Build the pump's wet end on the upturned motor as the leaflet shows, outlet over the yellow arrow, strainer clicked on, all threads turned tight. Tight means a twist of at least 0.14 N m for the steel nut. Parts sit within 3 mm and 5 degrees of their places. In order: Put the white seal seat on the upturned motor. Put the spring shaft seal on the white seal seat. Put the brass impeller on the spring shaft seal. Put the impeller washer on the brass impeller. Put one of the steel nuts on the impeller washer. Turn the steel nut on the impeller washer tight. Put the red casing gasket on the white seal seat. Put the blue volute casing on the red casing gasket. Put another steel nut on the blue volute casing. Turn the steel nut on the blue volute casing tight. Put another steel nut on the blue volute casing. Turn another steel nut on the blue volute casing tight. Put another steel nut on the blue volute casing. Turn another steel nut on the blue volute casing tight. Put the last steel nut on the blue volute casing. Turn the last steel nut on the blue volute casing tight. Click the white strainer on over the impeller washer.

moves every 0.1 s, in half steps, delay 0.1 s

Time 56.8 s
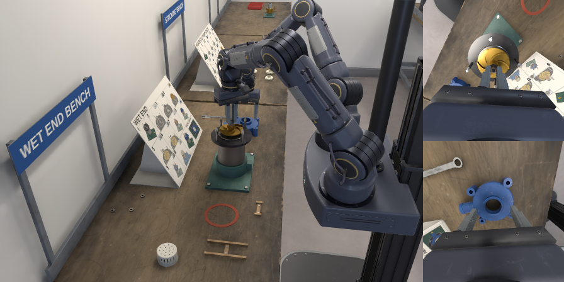C531 R531704636500600500596500472076e587591628 L512667558500600500405500469012e543582491

L503500497500622500500e467522480
L503498497500624500500
L503498497500622500500
L503498497500620500500
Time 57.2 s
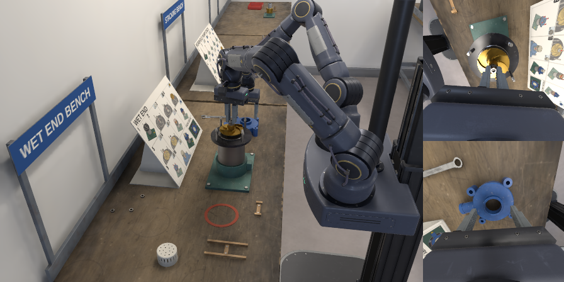C531 R531704636500600500596500472076e587591628 L512667558500600500416500555012e537586487

L503498497500620500500
L503498497500622500500
L503498497500622500500
L503498497500622500500
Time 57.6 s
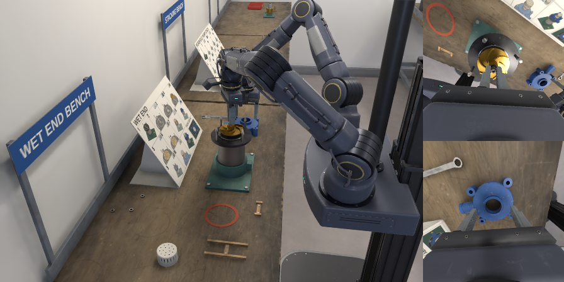C531 R531704636500600500596500472076e587591628 L512667558500600500488500599012e532590484

L503498497500614500500
L503498497500572500500
L503498497500528500500
hold
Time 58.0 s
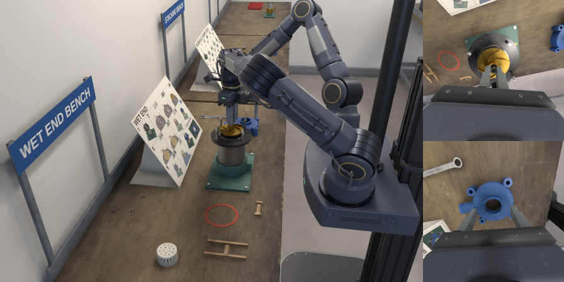C531 R531704636500600500596500472076e587591628 L512667558500600500551500586012e529594482

hold
L503498497500498500510
L503498497500498500509
hold
hold
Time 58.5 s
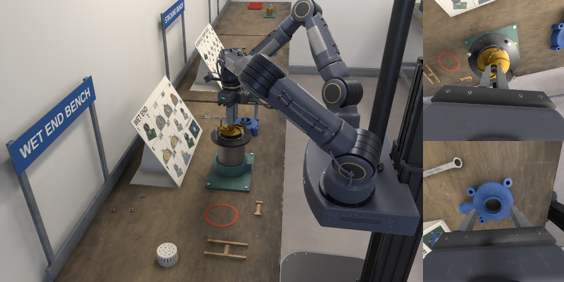C531 R531704636500600500596500472076e587591628 L512667558500600500551500586018e528594482

L501498498500492500500
L501498498500452500500
L501498498500408500500e512488507
L501498498500386500500
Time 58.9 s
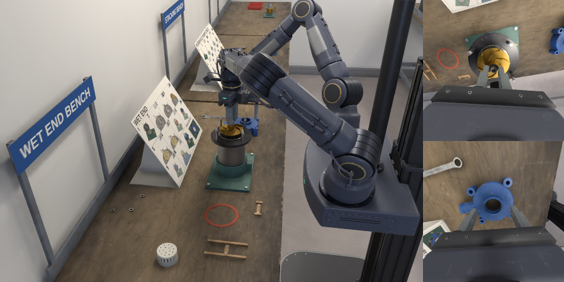C531 R531704636500600500596500472076e587591628 L512667558500600500538500592021e529593483

L500500497500380500500
L501498498500378500500
L503498497500380500500
L503498497500380500500
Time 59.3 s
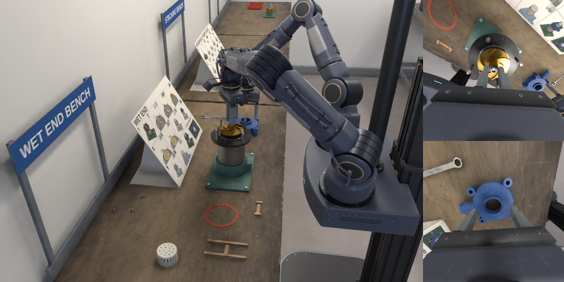C531 R531704636500600500596500472076e587591628 L512667558500600500456500590021e534589485

L501498496500382500500
L501498498500382500500
L501498498500380500500
L501498498500380500500
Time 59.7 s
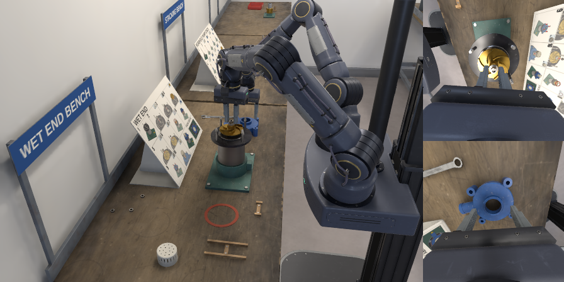C531 R531704636500600500596500472076e587591628 L512667558500600500403500525021e539585488

L503500497500380500500
L503500497500380500500
L503498497499380502500e520490517
L500498497499382502500
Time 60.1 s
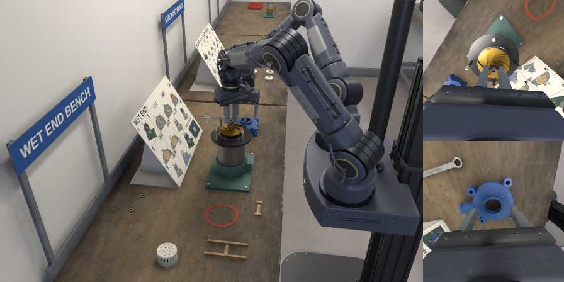C531 R531704636500600500596500472076e586591628 L512667558501600500419501441021e545581492

L500498497500380500500
L501498498502380501500
L504498498502380501500
L503498497500382500500
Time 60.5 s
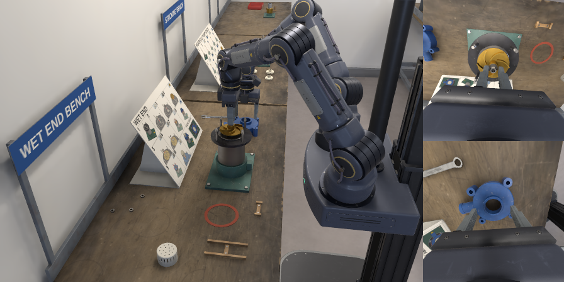C531 R531704636500600500596500472076e586591628 L512667558500600500493500400021e550579496

L503498497500378500500
L501500498500382500500
L501500498500380500500
L501498498500380500500
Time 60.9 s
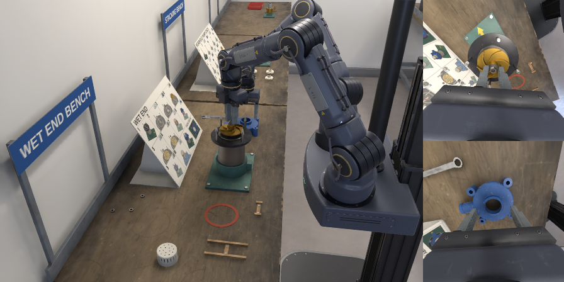C531 R531704636500600500596500472076e586591628 L512667558500600500572500430021e556577501

L503498497500390500488
L503498497500428500500
L503498497500472500500
hold
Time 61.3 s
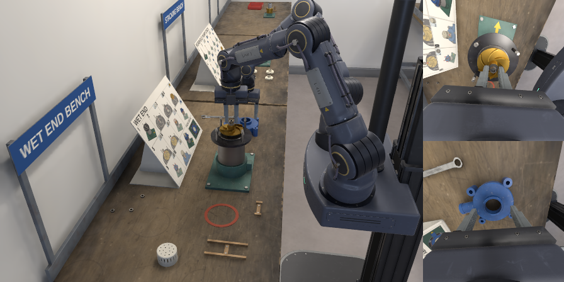C531 R531704636500600500596500472076e586591628 L512667558501600500600499496021e561577505

hold
hold
hold
hold
L503500497500548500500
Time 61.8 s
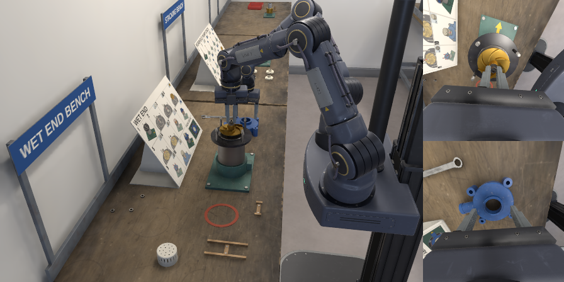C531 R531704636500600500596500472076e586591628 L512667558500600500600500498012e561577505

L503500497500596500500
L503500497500618500500
L503500497500620500500
L503500497501622498500
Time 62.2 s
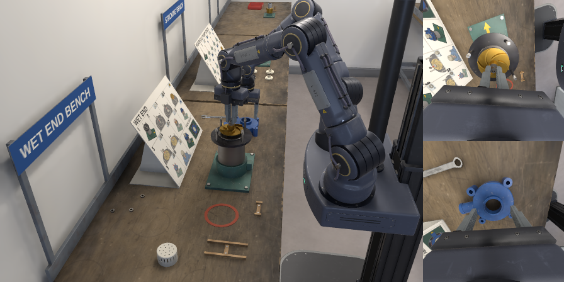C531 R531704636500600500596500472076e586591628 L512667558500600500578500438012e557577502

L503500497501622498500
L503500497500618500500
L503500497500620500500
L503500497500620500500
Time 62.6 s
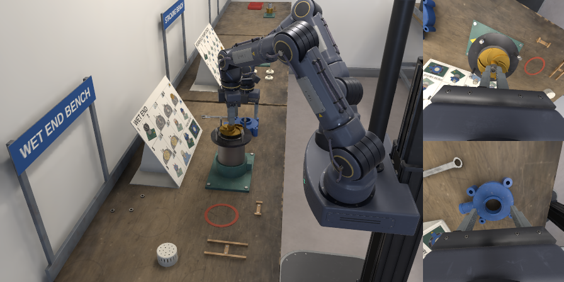C531 R531704636500600500596500472076e586591628 L512667558500600500502500400012e552578497

L503500497500620500500
L503500497498620499500
L503500497498618499500
L503500497500618500500
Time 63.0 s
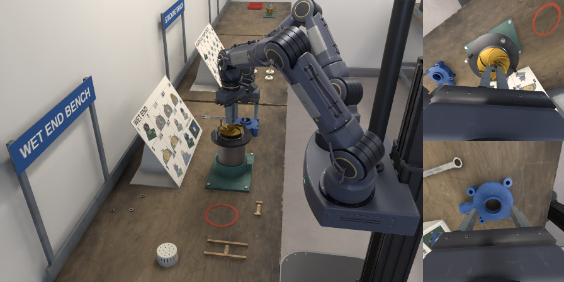C531 R531704636500600500596500472076e587591628 L512667558500600500424500435012e546581493

L503500497500618500500
L503500497500620500500e467522480
L503500497500622500500
L503500497500618500500
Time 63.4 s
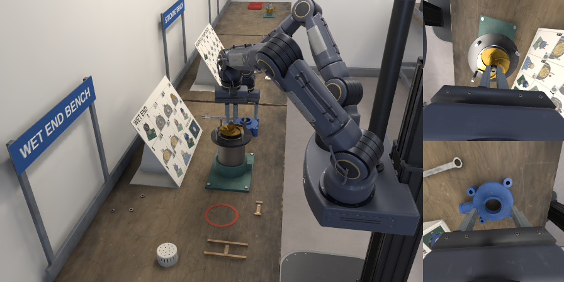C531 R531704636500600500596500472076e587591628 L512667558500600500401500515012e540584489

L503500497500620500500
L501500496500620500500
L501500496500620500500
L501500496500618500500
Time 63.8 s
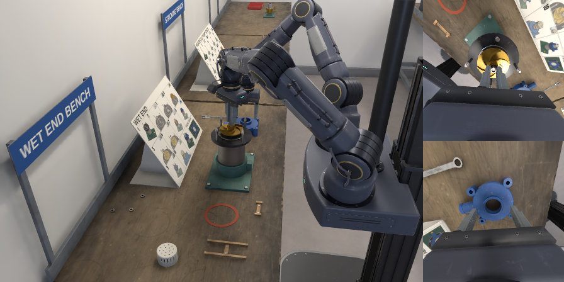C531 R531704636500600500596500472076e587591628 L512667558500600500449500586012e535588485

L503500497500620500500
L503500497500620500500
L503500497500612500510
L503500497500574500509
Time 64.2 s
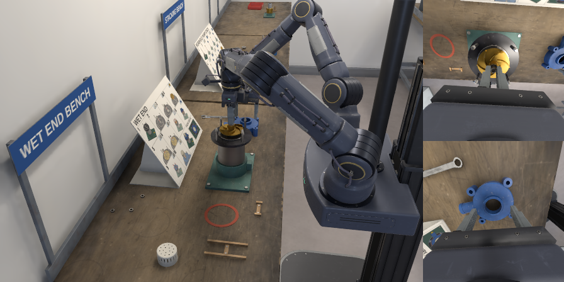C531 R531704636500600500596500472076e587591628 L512667558500600500531500595012e530592483

hold
hold
L501498498500500500500
hold
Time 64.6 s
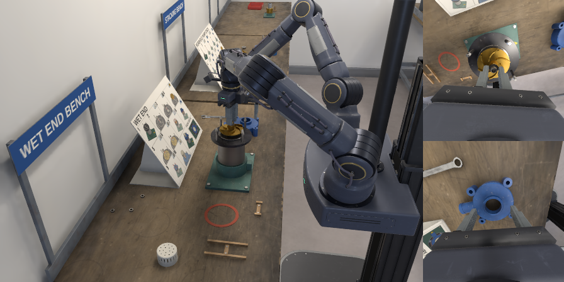C531 R531704636500600500596500472076e587591628 L512668558500600500551500586021e528594482

hold
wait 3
L500498497500452500500
L500498497500402500500e512486507
L503498497500380500500
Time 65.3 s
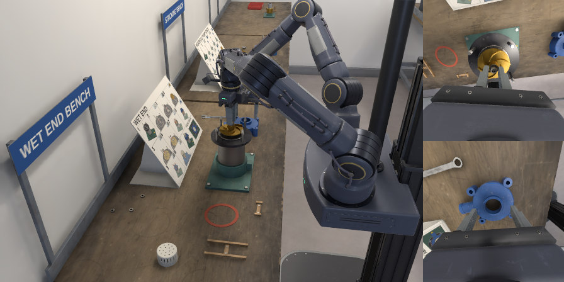C531 R531704636500600500596500472076e587591628 L512668558500600500531500595021e529594483

L503500497500380500500
L503498497500380500500
L501498498500378500500
L501498498500380500500
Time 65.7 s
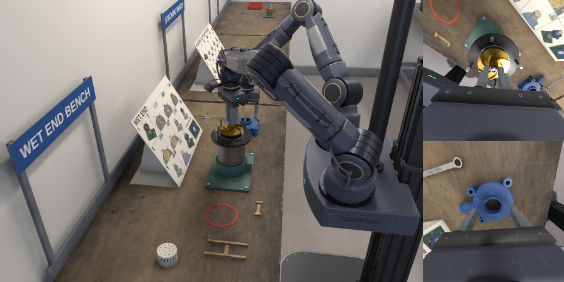C531 R531704636500600500596500472076e586591628 L512668558500600500447500585021e533589485

L501498498499380502500
L503498497500380500500
L501498498500382500500
L503498497500382500500
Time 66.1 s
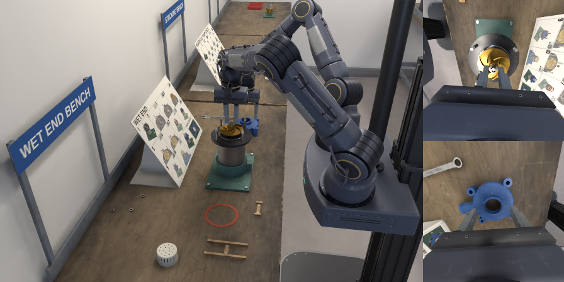C531 R531704636500600500596500472076e586591628 L512668558500600500401500514021e539585488

L503498497500380500500
L503500497500380500500e520490517
L501500498500382500500
L501498498500380500500
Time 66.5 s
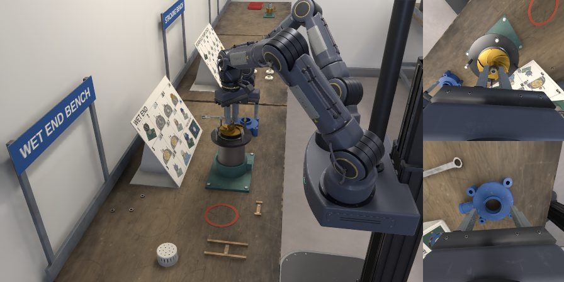C531 R531704636500600500596500472076e586591628 L512668558500600500425500434021e544581492

L501496498500378500500
L503498497500380500500
L503498497500382500500
L503498497500382500500
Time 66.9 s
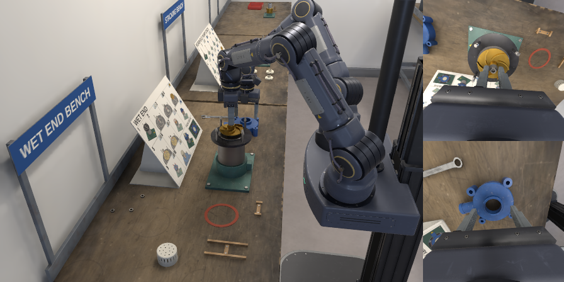C531 R531704636500600500596500472076e586591628 L512668558500600500504500400021e550579496

L501498498499380502500
L501500498499380502500
L501500498502378501500
L501500496502380501500
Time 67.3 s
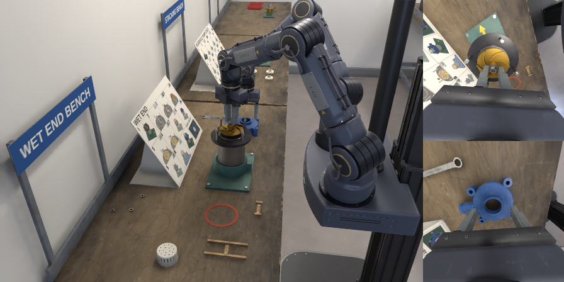C531 R531704636500600500596500472076e586591628 L512668558500600500579500439021e556578501

L503498497500390500488
L501498498500428500500
L501498498500474500500
hold
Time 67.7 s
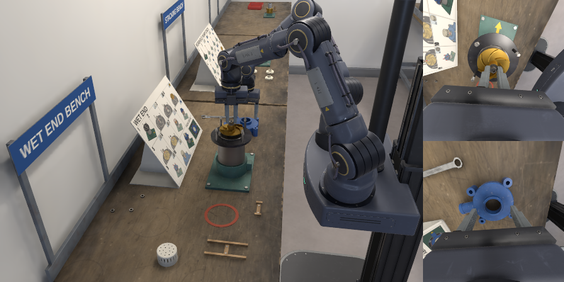C531 R531704636500600500596500472076e586591628 L512668558500600500600500498013e561577505

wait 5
L504498495
hold
hold
L504498495500548500500
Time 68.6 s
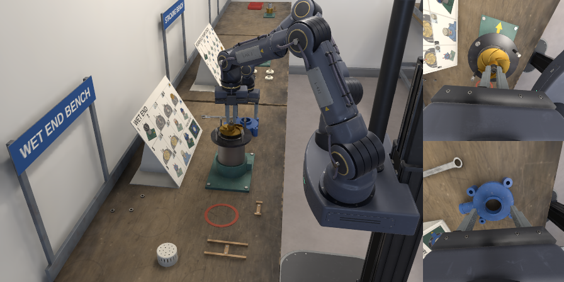C531 R531704636500600500596500472076e586591628 L512668558500600500600500499012e561577505

L504498495500598500500
L504498495500620500500
L504498495500620500500
L504498495498620499500
